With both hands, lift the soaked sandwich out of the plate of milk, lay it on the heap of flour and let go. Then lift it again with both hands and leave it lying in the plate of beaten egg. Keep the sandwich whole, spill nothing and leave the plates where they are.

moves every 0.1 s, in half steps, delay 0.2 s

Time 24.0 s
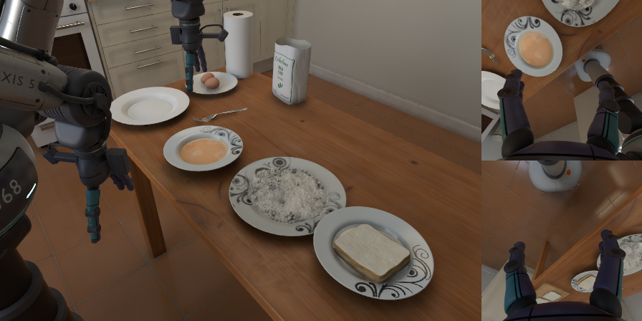C537 R454583336500600500513500599083t500450596i508549597m492549597e432512294 L477569415500600500488500401083t500550596i508451597m492451597e441510375

hold
R513494498505504496500t500504500i500496500m500496500 L512500488499502495500t500496500i500504500m500504500
R534484497512512488500t500507500i500493500m500493500 L531500472497502486500t500495500i500505500m500505500
R559476495519520479500t500510500i500490500m500490500 L548502454496504479500t500495500i500505500m500505500
R576472494524526475500t500511500i500489500m500489500 L564502440496506472500t500496500i500504500m500504500
R587468494531532474500t500509500i500489500m500489500 L573502432494506466500t500496500i500504500m500504500
R595468493537532473500t500507500i500489500m500489500 L581504427494508464500t500498500i500502500m500502500
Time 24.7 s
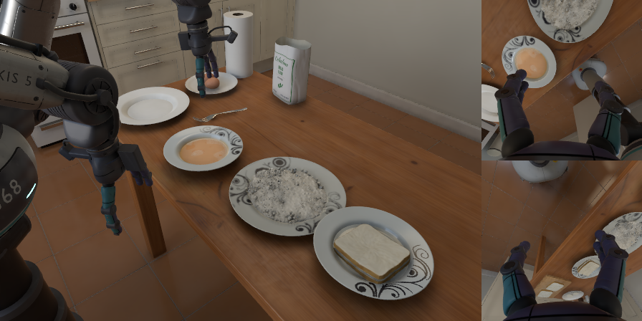C537 R466578336515598513526484595068t500460596i508539597m492539597e431511290 L487570405516599497485500401077t500544596i508456597m492456597e440510372

R595470493540532472500t500506500i500489500m500489500 L583504423494508464500t500494501i500505501m500505501
R592472494540530475500t500505500i500496500m500496500 L580504424495506465500t500499500i500501500m500501500
R592478494541528478500t500506500i500496500m500496500 L578502428495506465500t500499500i500502500m500502500
R595482493543526479500i500500499m500500499 L579502426495506465500t500495500i500505500m500505500
R596484494547524479500t500500499i500495499m500495499 L583504423496506463500t500500499i500500499m500500499e525522485
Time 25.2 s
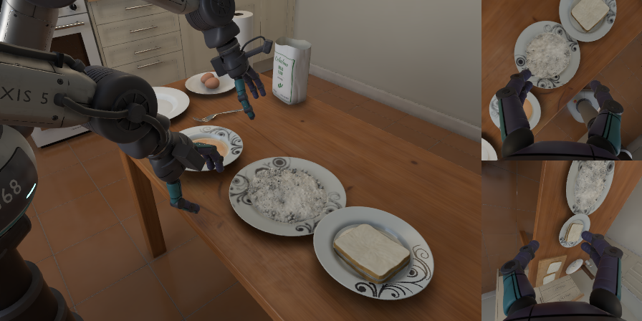C537 R493570334544581538543443570047t500469597i508528597m492528597e435514284 L510571385547588491478501402069t500540597i508461597m492461597e443512368

R599486494552524480500t500498500i500499500m500499500 L585504423497506461500t500501499i500498499m500498499
R596488494552522482500t500501499i500499500m500499500 L583504423496506463500
R591490496549518485500t500501500i500499500m500499500 L577504429497506466500t500502500i500498500m500498500
R576492497539512488500t500506500i500496500m500496500 L565502441500504469500
R558494497531508491500t500501500i500499500m500499500 L548502454500502477500
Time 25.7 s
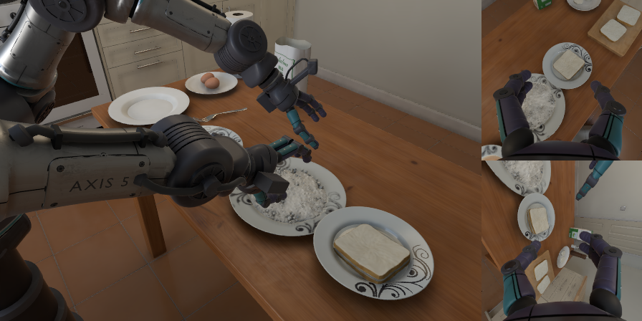C537 R520566333566548558541413526043t500471596i508525597m492525597e448530278 L533572364573566485474507404069t500540596i508460596m492460596e451520366

R534496497520506493500t500501500 L528500472499502486500
R513498498t500501500i500502500m500502500
L501498498498500499500
hold
hold
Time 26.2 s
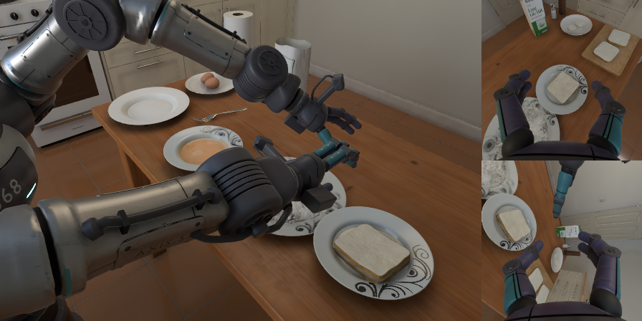C537 R529565332571536561538408510040t500473596i508525597m492525597e452540277 L541572357580557484474510404070t500541596i508460597m492460597e455524367

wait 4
R497500501 L499500502
R497506501e498506499 L500506500e499508497
R500516500e500520500 L500516500e499520497
R500528500e500530500 L500528500e499530497
R500536500e500536500 L500536500e500536500
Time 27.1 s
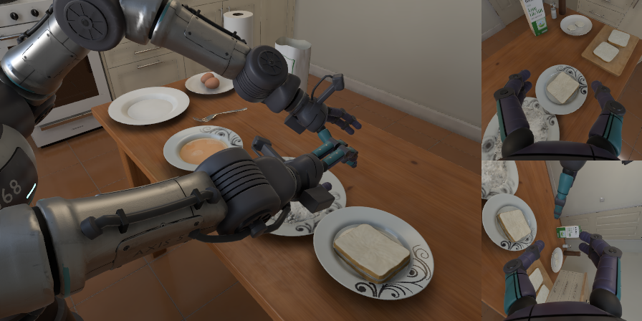C537 R528566332571536561538408510040t500474596i508525597m492525597e452542277 L541573357580557484474510404070t500541596i508460597m492460597e455527366

R500544500e501542498 L498546499e503540507
R500548500e501544498 L497548501e504540509
R498542499e500540500 L499542502e501540505
R498542499e500540500 L500542500e501542503
R500542500e500542500 L498542499e502542501
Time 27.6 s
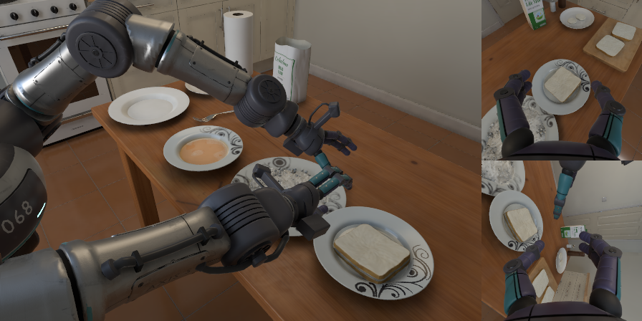C537 R529579332570536561538408510040t500474596i508525597m492525597e452553277 L541586357580557484474510404070t500541596i508460597m492460597e456537368

R499540502e500542500 L500542500e500540500
R499536502e500538500 L500538500e498540499
R500538500e500540500 L500538500e498540499
R500540500e500540500 L500538500e500540500
R498538499e500538500 L498538499e498538499
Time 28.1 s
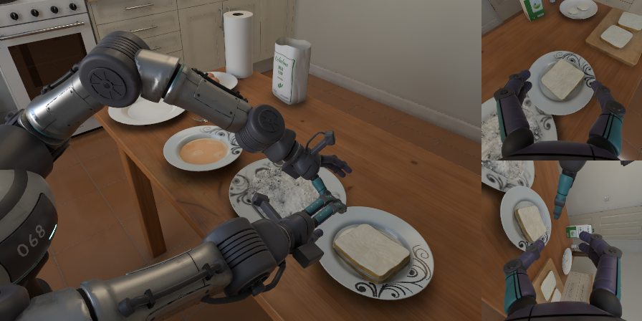C537 R529590332571536561538408510040t500474596i508525597m492525597e452564277 L541596357580557484474510404070t500541596i508460597m492460597e456549368

R498536499e500538500 L497538501e498538499
R500536500e500540500 L499538502e498540499
R500540500e500542500 L500538500e500540500
R500542500e500540500 L500540500e500540500
R500538500e500538500 L500538500e500538500
